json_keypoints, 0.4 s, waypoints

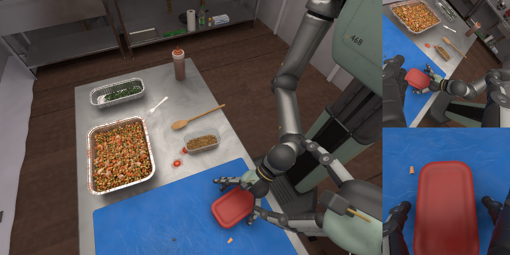R 539 142 42, 62 17 -77, 26 -97 0, 119, tips 0 -70 145, 23 100 132, 0 67 147, -23 100 132. L 528 210 418, 17 -78 -60, -76 -49 43, 126, tips 0 76 145, 23 -74 147, 0 -74 147, -23 -74 147. Camera 724 278 772, -17 -56 -81, -94 34 -4
{"right": {"points": [464.7, 122.0, 133.9, 521.2, 209.3, 42.1, 556.7, 74.8, 41.4], "thumb": [0.0, -69.7, 144.9], "index": [23.0, 99.7, 131.8], "middle": [0.0, 67.1, 146.7], "ring": [-23.0, 99.7, 131.8]}, "left": {"points": [508.2, 303.4, 490.7, 473.1, 173.9, 449.2, 583.8, 246.1, 387.0], "thumb": [0.0, 75.8, 144.9], "index": [23.0, -74.1, 146.5], "middle": [0.0, -74.1, 146.5], "ring": [-23.0, -74.1, 146.5]}}

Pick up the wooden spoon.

{"right": {"points": [462.3, 122.2, 143.8, 518.8, 209.5, 52.0, 554.3, 75.0, 51.4], "thumb": [0.0, -69.8, 144.3], "index": [23.0, 103.4, 128.0], "middle": [0.0, 67.4, 146.6], "ring": [-23.0, 103.4, 128.0]}, "left": {"points": [508.2, 303.2, 490.8, 473.1, 173.6, 449.2, 583.9, 246.0, 387.1]}}
